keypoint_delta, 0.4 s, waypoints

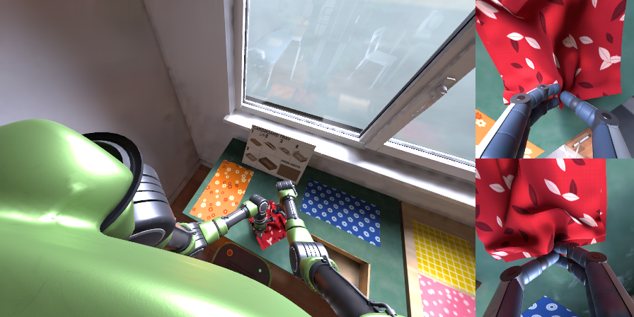R 262 973 271, -2 100 3, -40 -3 92, 0, tips 0 -2 140, 12 6 144, -12 7 144. L 109 973 188, 0 100 4, 17 4 -98, 0, tips 0 17 143, 12 0 145, -12 1 144. Base. Camera 1010, 0 83 56, 100 0 0

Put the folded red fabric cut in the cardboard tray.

R526403445465482596473466595t500516491i500483492m500482491 L515403475464482595472467592t500475487i500521487m500518489 B500500500
